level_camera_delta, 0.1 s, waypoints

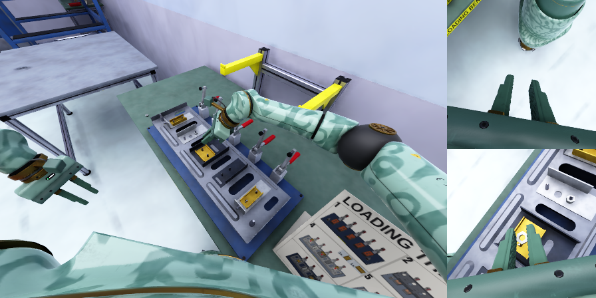R -68 424 381, -63 77 5, 9 0 100, 16. L -398 429 161, 34 93 -13, -34 -1 -94, 24. Base. Head 10 52. Camera 588, 0 79 62, 100 0 0

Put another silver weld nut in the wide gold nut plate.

R474534510502500498484 L500501499501499501500 B500500500 E500498
